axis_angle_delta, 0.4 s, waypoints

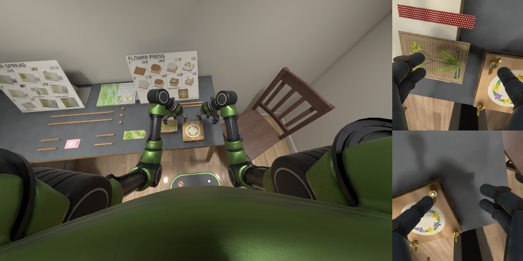R 473 -108 75, 0 0 -100, -26 -97 0, 63, tips 0 -42 146, 12 38 146, -12 37 147. L 482 91 78, 0 14 -99, 1 -99 -14, 99, tips 0 65 145, 12 -52 147, -12 -52 147. Base. Camera 94 -7 780, 41 -3 -91, -9 -100 0

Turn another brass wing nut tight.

right position: 0.1 0.3 -0.1; rotation: -0.01 -0.99 0.11 0.1; gripper: 6.1; thumb: 0.0 0.3 0.0; index: 0.0 0.0 0.0; middle: 0.0 0.0 0.0
left position: 0.6 1.3 0.3; rotation: 0.98 -0.09 0.20 0.5; gripper: 8.8; thumb: 0.0 -1.2 0.0; index: 0.0 0.0 0.0; middle: 0.0 -0.1 0.0
